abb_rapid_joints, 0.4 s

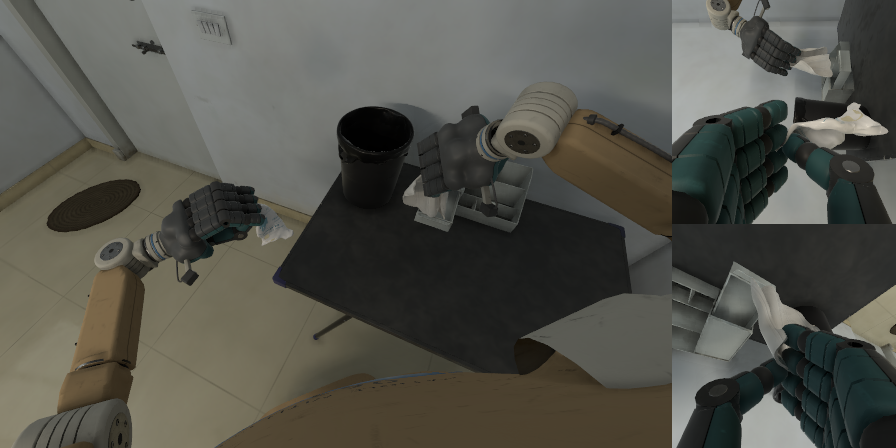R joints -3 64 132 46 -80 -43, 454 -406 1026, 53 -5 -85, 17 98 5, 0, tips 0 -9 179, 43 8 184, 14 8 184, -14 8 184, -43 8 184. L joints 21 8 65 106 -85 -95, 524 9 991, 7 -99 11, -2 -12 -99, 0, tips 0 11 179, 43 -7 184, 14 -7 184, -14 -6 183, -43 -6 183. Torso joints 599. Camera 87 -29 1488, 55 -20 -81, -35 -94 0
T_ROB_R: MoveAbsJ [-3.5,63.9,131.8,45.9,-79.8,-42.8], vmax, fine, tool0;
T_ROB_R: g_MoveTo 0.0;
T_ROB_R: Set_thumb [0.0,-9.3,178.7];
T_ROB_R: Set_index [42.7,7.8,184.2];
T_ROB_R: Set_middle [14.2,7.9,184.2];
T_ROB_R: Set_ring [-14.2,7.7,184.2];
T_ROB_R: Set_little [-42.7,7.7,184.2];
T_ROB_L: MoveAbsJ [20.8,8.2,64.7,106.1,-84.6,-94.8], vmax, fine, tool0;
T_ROB_L: g_MoveTo 0.0;
T_ROB_L: Set_thumb [0.0,11.4,179.5];
T_ROB_L: Set_index [42.7,-6.5,183.5];
T_ROB_L: Set_middle [14.2,-6.6,183.5];
T_ROB_L: Set_ring [-14.2,-6.5,183.5];
T_ROB_L: Set_little [-42.7,-6.4,183.5];
Set_torso [599.0];

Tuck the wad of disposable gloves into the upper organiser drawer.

T_ROB_R: MoveAbsJ [3.8,57.3,127.3,40.8,-94.0,-34.6], vmax, fine, tool0;
T_ROB_R: Set_thumb [0.0,15.2,165.4];
T_ROB_R: Set_index [42.7,-5.1,178.2];
T_ROB_R: Set_middle [14.2,-5.1,178.3];
T_ROB_R: Set_ring [-14.2,-5.1,178.3];
T_ROB_R: Set_little [-42.7,-5.2,178.2];
T_ROB_L: MoveAbsJ [20.8,8.2,64.7,106.2,-84.6,-94.8], vmax, fine, tool0;
T_ROB_L: Set_thumb [0.0,-13.8,165.7];
T_ROB_L: Set_index [42.7,4.6,177.8];
T_ROB_L: Set_middle [14.2,4.6,177.8];
T_ROB_L: Set_ring [-14.2,4.7,177.8];
T_ROB_L: Set_little [-42.7,4.7,177.8];
